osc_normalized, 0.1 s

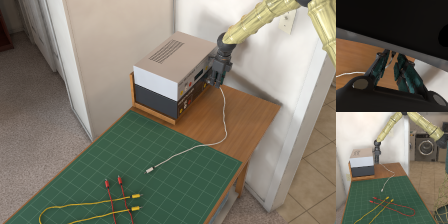R 581 -792 78, 11 -5 -99, -41 -91 0, 23. Camera 599 560 1105, 12 -73 -68, -99 -16 0

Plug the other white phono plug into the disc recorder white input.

[-0.030, 0.039, 0.059, 0.000, 0.000, 0.000, 0.60]
